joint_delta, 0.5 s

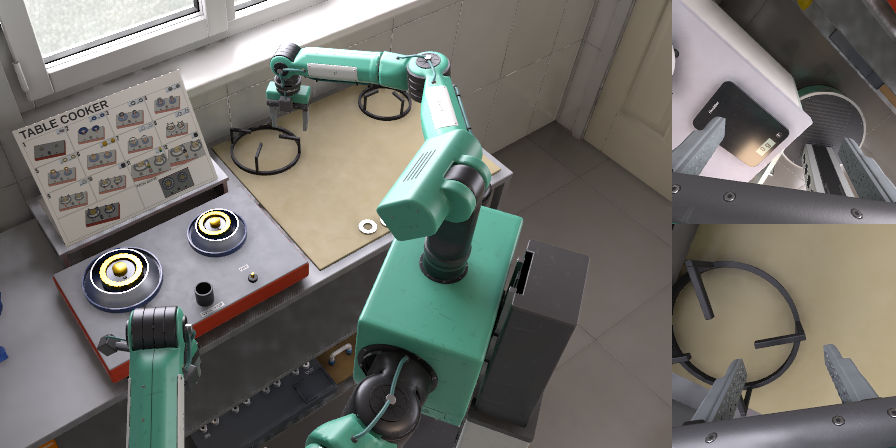R joints 91 68 -100 71 -86 82 -98, 605 -615 128, -2 0 -100, -98 -18 2, 75. L joints 101 70 -77 130 -72 105 -117, 406 309 322, 0 0 -100, 0 -100 0, 110. Torso joints 614. Base. Camera -18 764 1428, 22 -63 -75, -93 -36 3

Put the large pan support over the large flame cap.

R497503502497498490492500 B500500500
